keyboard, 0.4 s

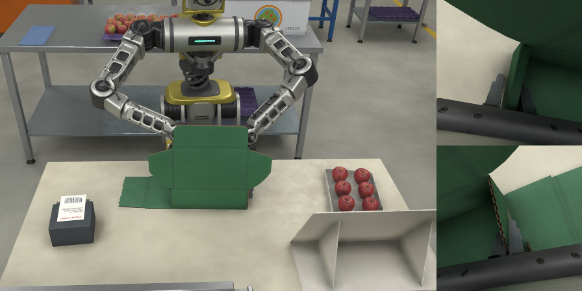R -113 1044 1224, -5 92 -38, -99 0 14, 2. L 124 1041 1222, 3 95 -30, -100 3 -2, 22. Base. Camera 1062, 2 57 82, 100 -3 0

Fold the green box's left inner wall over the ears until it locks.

R> x2 L> a2 r4 j2
